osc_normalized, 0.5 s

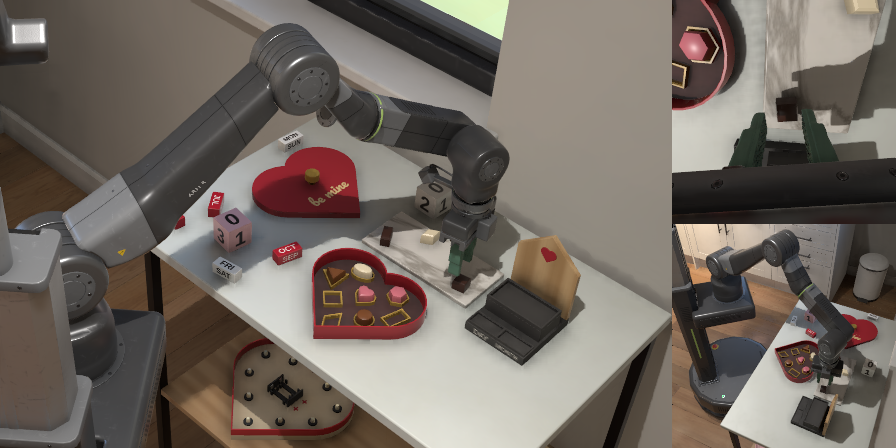R 341 -609 71, 0 0 -100, 87 -50 0, 33. Base. Camera -1076 -381 1360, 76 -1 -65, 4 -100 6

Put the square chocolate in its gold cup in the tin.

[-0.005, -0.031, -0.078, 0.000, 0.000, 0.000, 0.40, 0.000, 0.000, 0.000]
